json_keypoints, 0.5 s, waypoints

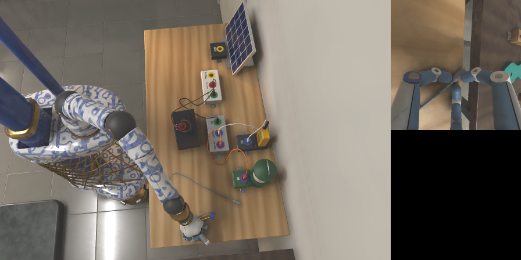R 526 -528 808, 36 -45 -82, -44 -85 28, 19, tips 0 -17 133, 16 9 133, -15 10 133. Base. Camera 519 -564 2034, 2 38 -93, 100 -10 -2
{"arm": {"points": [482.8, -474.1, 905.7, 534.3, -511.6, 802.1, 516.9, -545.2, 813.1], "thumb": [0.0, -17.1, 132.5], "index": [15.7, 8.8, 132.8], "middle": [-15.1, 10.0, 132.6]}, "base": [0.0, 0.0, 0.000]}

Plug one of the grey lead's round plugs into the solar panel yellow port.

{"arm": {"points": [483.0, -474.7, 899.4, 531.2, -519.2, 798.2, 520.5, -539.7, 805.0], "thumb": [0.0, -9.5, 132.3], "index": [9.6, 5.4, 132.8], "middle": [-8.1, 4.7, 132.3]}}
